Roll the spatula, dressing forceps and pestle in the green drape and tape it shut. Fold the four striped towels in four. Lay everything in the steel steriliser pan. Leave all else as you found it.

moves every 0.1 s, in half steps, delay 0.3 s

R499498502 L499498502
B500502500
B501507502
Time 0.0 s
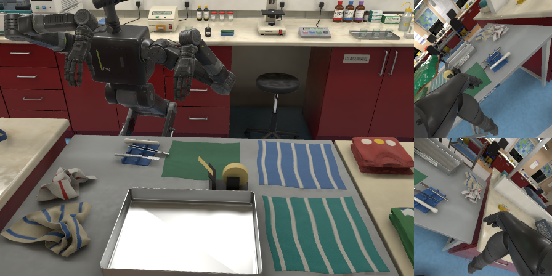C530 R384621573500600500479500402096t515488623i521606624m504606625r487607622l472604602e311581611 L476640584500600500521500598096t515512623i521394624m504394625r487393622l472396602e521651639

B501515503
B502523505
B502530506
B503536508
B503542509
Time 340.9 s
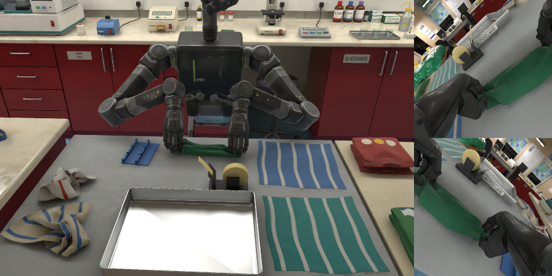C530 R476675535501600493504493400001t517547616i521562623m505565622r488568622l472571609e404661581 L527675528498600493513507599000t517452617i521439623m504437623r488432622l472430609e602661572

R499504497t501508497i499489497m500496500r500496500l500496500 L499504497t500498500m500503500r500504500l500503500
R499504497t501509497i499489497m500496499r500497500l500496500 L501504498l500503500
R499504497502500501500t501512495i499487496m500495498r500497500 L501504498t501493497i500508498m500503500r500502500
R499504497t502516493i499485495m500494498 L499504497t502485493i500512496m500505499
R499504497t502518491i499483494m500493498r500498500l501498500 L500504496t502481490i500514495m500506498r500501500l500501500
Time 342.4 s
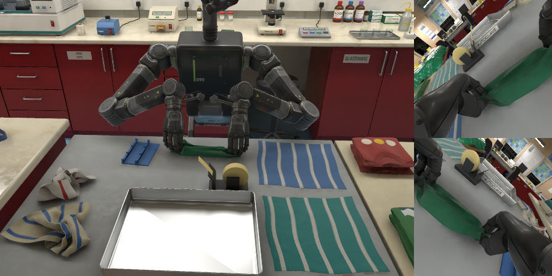C530 R476675533501600493504493400000t516548620i518561625m504558624r488555622l473557609e405660580 L526675526498600493513508599000t516454620i521441625m504446623r487446622l472444609e601661571

Lm501506498
hold
Li500524490l500501500
Lt503477487
hold
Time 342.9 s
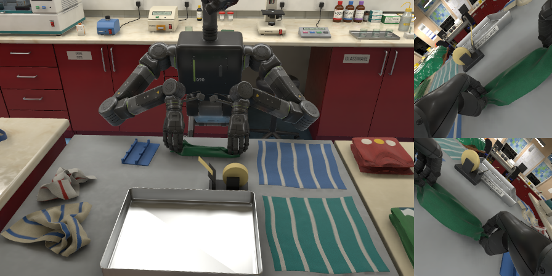C530 R476675533501600493504493400000t516548620i518561625m504558624r488554622l472556609e405660580 L526675526498600493513508599000t517451620i520439626m504448623r487449621l472446609e601661571

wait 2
Lt502477487
R500500500 L500502500503500499500
R500496500504500500500 L500496500505500499500
R499488497508500502500 L500490500508500498500m500506497
R500478496511500502500t504523487 L498482499511500497500
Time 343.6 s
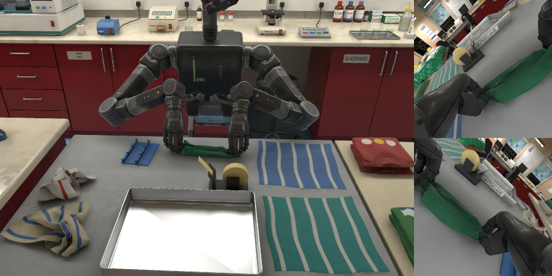C530 R476675533501600493504493400000t516548620i518561625m504558624r488554622l472556609e405660580 L526675526498600492513508599000t518451620i516439626m504449624r487449621l472447609e601661571

R501474494513500501500 L498474499512500495500r501501500l501501500
R501474494518500501500e511472474 L497474498516500496500t502477487i504526490m501506497e484472472
R501478491520500502500i502477491e509466473 L498476496518500497500e488466472
R501480491520500502500e506464473 L499480495520500498500t502476486i504526490e491466476
R502484492518500501500m500491496r500499500l500499500e506468478 L499484497520500498500e491468479
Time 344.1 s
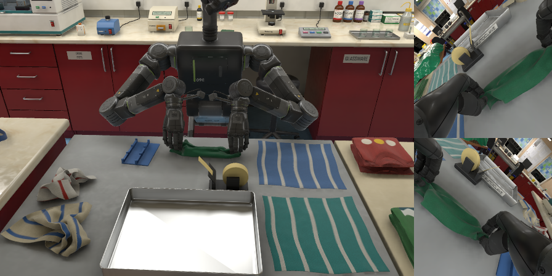C530 R476672532500600500504500400000t516548620i518562626m504558624r488554622l472556609e407658577 L526672526500600500513500599000t518451620i516438626m503450623r487449621l472447609e599659568

R501484494519500499500e507470481 L499486497521500496500r500501500l500501500e490470481
R500486493521500500500e507472481 L498486496520500498500i499528489e490470481
R500488493521498500500e507472483 L499488495520500498500m500502499e491472483
R500490493520500502500e507472483 L500490496520500498500t501477486e491472483
R500490493518500501500e507472483 L500490496520500498500r500501500e490472485
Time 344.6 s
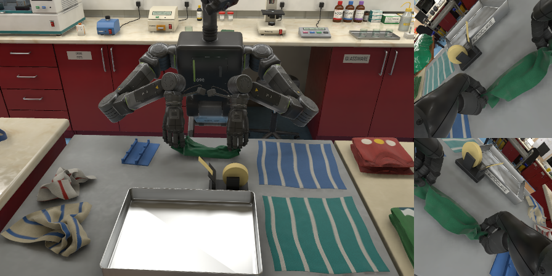C530 R477668530499599516504516401000t517550619i526560626m504556624r488553622l472555609e409650571 L526668526503599516513483598000t520449620i522438627m504454621r488450621l473448609e596651562

R500490493521500500500e509474484 L500490496520500498500l500501500e490474485
R500490493521500500500e508474486 L499490495518500497500t502476486e489474487
R500490493521500500500e510474487 L499492495518500497500e487474486
R500492493518500501500e510476487 L500492496520500498500i501529488e488476489
R500494493518500501500e511478488 L500494496520500498500e488476489
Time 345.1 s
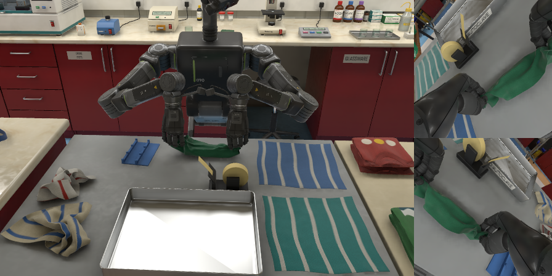C530 R476666529498594533504533406000t517550619i526559626m504556624r488553622l472555609e411643567 L526666525505594533512467593000t518450620i518437627m504455621r488452621l473449609e594644558

R500494493519500499500 L500494496520500498500
R500494496519500499500e511478488 L499494497518500497500e485478489
R500496496516500500500 L499496497515500497500
R500494496513500501500e508476491 L499494497513500498500e493478492
R501498498511500502500 L499498497510500499500
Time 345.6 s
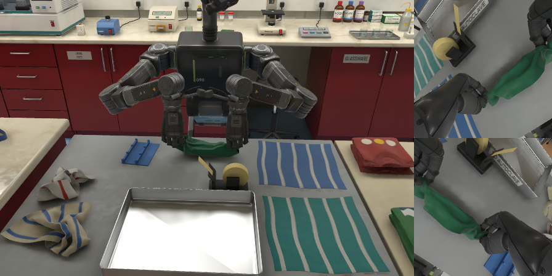C530 R476664527498587548504548413000t517550619i526559626m504556624r488553622l472555609e413638564 L526664524507587548512451586000t519449620i523437628m504456621r488452621l473450609e591638556

R501496498e500482496 Le499482495
hold
L501496503
L501496503500500500500
R499498502
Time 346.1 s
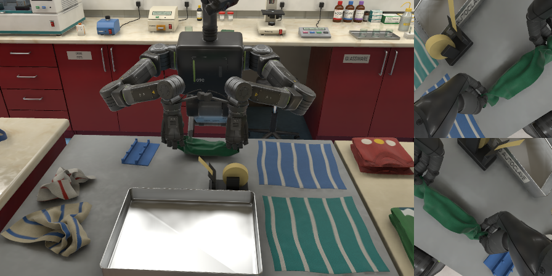C530 R477664526497582558504558418000t517550619i526559626m504556624r488553622l472555609e415633562 L525664523508582557511442581000t519448620i523437628m504456621r488452621l473450609e589634554

hold
hold
R499500502503500499500 L501500503502500501500
R499502502504500500500e501490498 L501502503504500500500e500490500
R500504500507500500500e501486498 L500506500505500499500e499486497
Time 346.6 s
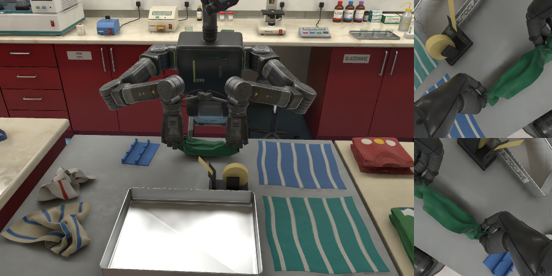C530 R476663526497582557504557418000t517550619i526559626m504556624r488553622l472555609e415633562 L526663523508582557511442581000t519448620i523437628m504456621r488452621l473450609e589633554

R500504500507500500500e502484497 L500506500507500500500e498484496
R500508500509500501500e505490496 L498508499510498499500e493490496
R501510498509500501500e507490495 L499508497512498500500e491490495
R500510496512500500500e510490494 L499510497512500500500e489490496
R500508496512500500500e513490494 L500508496510500499500e489490496
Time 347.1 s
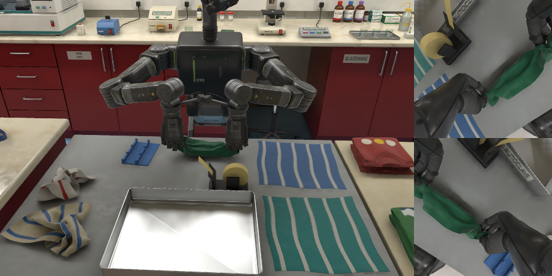C530 R476665526497579561504562421000t517550619i526559626m504556624r488553622l472555609e415631561 L525665523509579561511438578000t519448620i523437628m504456621r488452621l473450609e589631553

R500506496512500500500e514490492 L500506496510500499500e485488494
R500506496512500500500 L500506493513500498500
R499506490512502500500e518488489 L501506491513500498500e479488492
R500506488512500500500e520484489 L499506490513500498500e479486492
R498504487512500500500e523484488 L500504488510500499500e477484491
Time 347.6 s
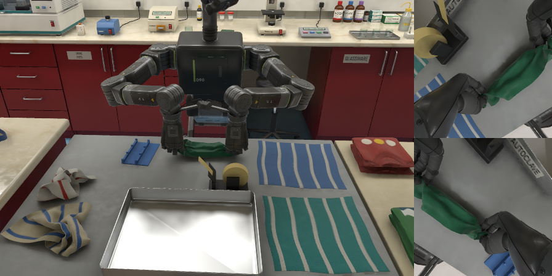C530 R476667525497572569504569428000t517550619i527559626m504556624r488553622l472555609e417628560 L525667522509572569510431572000t519448620i524437628m504456621r488452621l473450609e587628552

R500504488512500500500e527490490 L500504488510500499500e475488490
R499504486511500502500e529490489 L499504486511500497500e470488492
R499506486511500502500e533490487 L499506486513500498500e466492492
R498508483512500503500e535496488 L498508483513500498500e461496491
R498508483512500500500e537500487 L499508481510500499500
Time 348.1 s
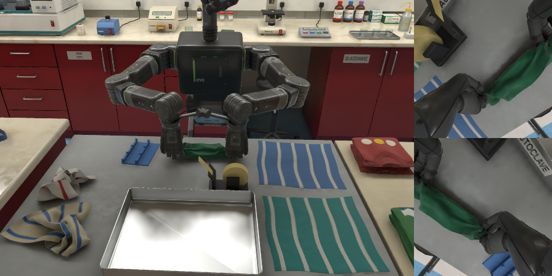C530 R476669522497565576503576435000t517550619i527559626m504556624r488553622l472555609e421625558 L525669519510565576509424564000t519448620i524438628m504456621r488452621l473450609e582625551

R500508484511500502500 L498508483510500499500
R499506486509500501500 L500504488508500498500
R501504491 L500504493505500499500
R499502495504500500500 L500502496503500499500
L501502498
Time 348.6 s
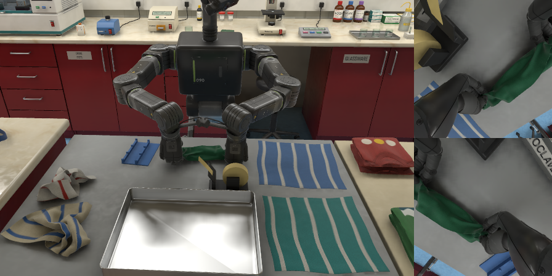C530 R476671517497557582502582443000t517550619i527559626m504556624r488553622l472555609e429624555 L525671514511556582508417556000t519448620i524438628m504456621r488452621l473450609e574624549

L500500500
R501498503 L499498502500500500500
hold
hold
hold
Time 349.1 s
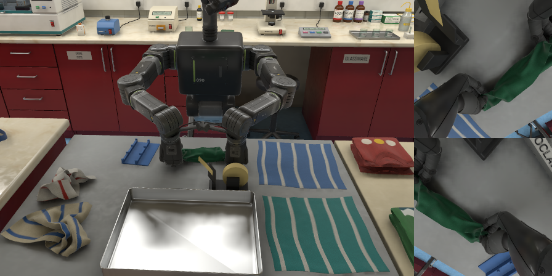C530 R476671516496554584502584446000t517550619i527559626m504556624r488553622l472555609e433624554 L525671513511554583507416554000t519448620i524438628m504456621r488452621l473450609e570624548

hold
hold
hold
hold
hold
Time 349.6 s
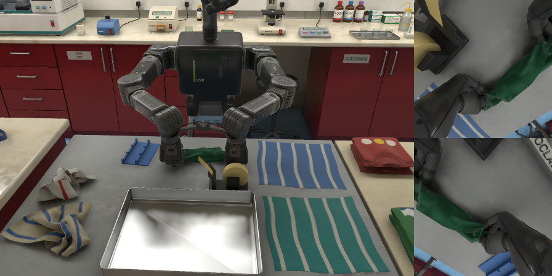C530 R476671516496554584502584446000t517550619i527559626m504556624r488553622l472555609e433624554 L525671513511554583507416554000t519448620i524438628m504456621r488452621l473450609e570624548

hold
hold
hold
L501498503
hold
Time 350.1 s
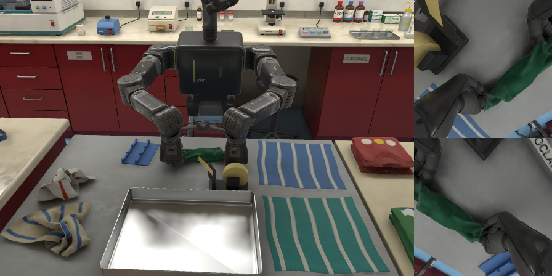C530 R476671516496554584502584446000t517550619i527559626m504556624r488553622l472555609e433624554 L525671513511554583507416554000t519448620i524438628m504456621r488452621l473450609e570624548

hold
hold
hold
hold
hold
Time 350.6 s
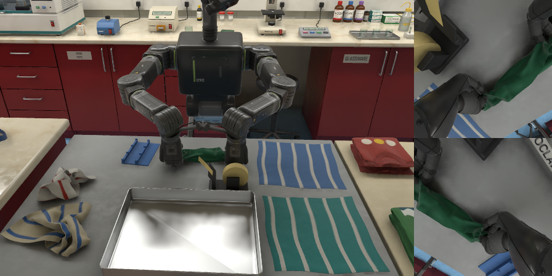C530 R476671516496554584502584446000t517550619i527559626m504556624r488553622l472555609e433624554 L525671513511554583507416554000t519448620i524438628m504456621r488452621l473450609e570624548

hold
R501498503498500499500
R501496503t502515492i494482493m501494498r500501500l500501500 L501496503t500483490i496525490m500499501r499499501l500498500
R499496502496500500500t499500500i495490497m501499500r500504500l500504500 L501494503497500501500t498500499i497514495m500492503r499493501l499493500
R499494502t498486504i496498499m500504501r500507500l500506500 Lt497512503i498508497m500489504r500492500
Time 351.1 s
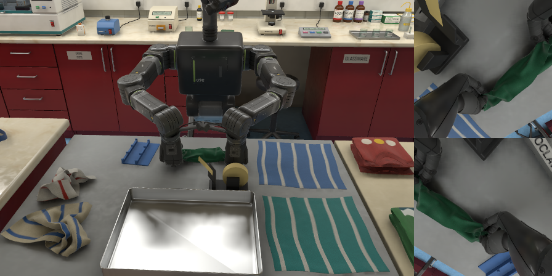C530 R476671516497554584502584446000t517550619i527559626m504556624r488553622l472555609e433624554 L525671513511554583507416554000t519448620i524438628m504456621r488452621l473450609e570624548

R501494503496500500500t498481505i496503499m500507501r500509500l499509500 L501496503495500501500t497520505i500501498m500482505r500488500l500489500
R500494504496500500500t499484505i497501500m500504501r500504500l500504500 L499496502t496518505i499505498m500485505r500496500l501495500
R498496503493500500500t500488502i498507501m500506501r500506500l500506500 L502494501495500501500t497517503i500497499m500484503r500493500l501493500
R497494501493500500500t500496500i500503500m500502500r500502500l501503500 L502492501493500500500t499504500i499499499m500491501r500498500l500497500
R498492499491500499500t500496500i500506500m500505500r500506500l500506500 L502492501490500501500t500505500i500493500m500493500r500492500l500492500
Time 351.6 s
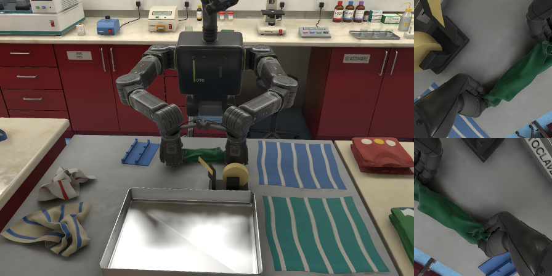C530 R476671516497557582503582443010t515535624i522560625m504561625r488561622l472563609e432624555 L525671513511557582508418556006t516462624i521440626m504443625r487441622l472440609e571624548

R500492500491500499500t500500499i500501500m500501500r500501500l500501500 L500494500490500501500t501500500i500497501m500498500r500497500l500497500
R500494500491500499500t500496500i500505500m500505500r500505500l500505500 L501494498490500501500t500505500i500493501m500494500r500493500l500493500
R498494499491500499500t500498500i500502500m500502500r500502500l500502500 L503492499492500502500t500502500i500498500m499497500r500498500l500498500
R498492499491500499500t500495500i500506500m500505500r500506500l500506500 L502492501492500502500t500506500i500494500m500496500r500494500l500494500
R497492501491500499500t500498500i500502500m500502500r500502500l500502500 L502492501490500501500t500501500i500499500m500501500r500499500l500499500
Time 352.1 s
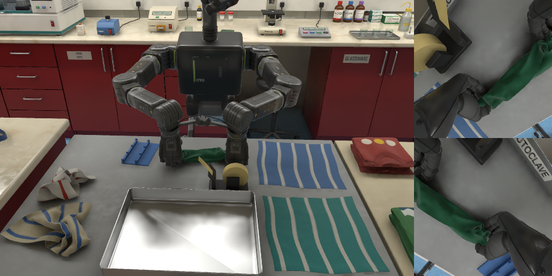C530 R476670516497562578503578438023t515528624i521566626m504566625r488566622l472568610e429623556 L525670512510562578508422561023t515472625i521435626m504432626r487434622l472432609e575623549

R497492501491500499500t500496500i500504500m500504500r500504500l500504500 L502492501490500501500t500504500i500496500m500498500r500496500l500496500
R497492501489500498500t500498500i500501500m500502500r500501500l500501500 L503492499490500501500t500501500i500499500m500500499r500499500l500499500
R497490498487500499500t500496500i500503500m500504500r500503500l500503500 L504492498487500502500t500504500i500496500m500497500r500496500l500496500
R494488499482500499500t500498500m500502500 L505488496483500502500t500501500i500499500m500499500r500499500l500499500
R494484499478500499500t500495500i500505500m500504500r500505500l500505500 L505484499477500503500t500506500i500495500m500495500r500495500l500495500
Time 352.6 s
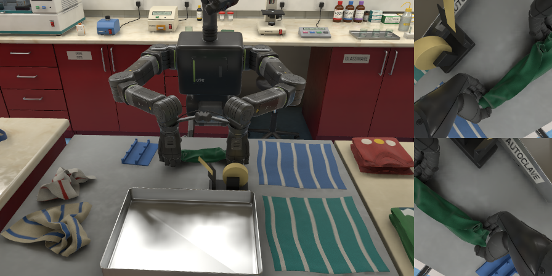C530 R475669515497568573503573432034t515523624i521572626m504571625r488572622l472574610e425622556 L526669512509568573509427567033t515477625i521429626m504428626r487428622l472427609e579623549

R495480501473500498500t500498500i500502500m500501500r500502500l500502500 L504480500475500504500t500502500i500499500m500499500r500499500l500499500
R496476502470500499500t500495500i500504500m500504500r500504500l500504500 L505476503472500505500t501506500i500495500m500495500r500495500l500495500
R497474505470500499500t500498500i500501500m500502500r500502500l500502500 L504474505470500504500t501501500i500499500m500499500r500499500l500499500
R498474508470500499500t501496500i500504500m500504500r500504500l501504500e465484517 L503474506470500504500t500504500i500495500m500496500r500496500l500495500
R497472510471500497500t501498500i500502500m500502500r500502500l501502500 L504472509472500505500t500501500i500498500m500499500r500499500l500499500e538484515
